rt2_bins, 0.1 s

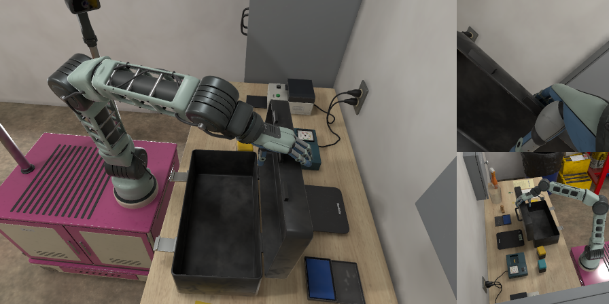R 814 -350 308, 28 2 -96, 96 5 28, 81, tips 13 -11 103, 18 89 104, 3 90 105, -11 90 102, -23 87 86. Camera 724 -790 772, -5 69 -72, 100 9 2

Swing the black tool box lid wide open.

0 135 128 127 128 137 128 0 128 128 128 128 128 128 128 128 128 128 128 128 128 128 128
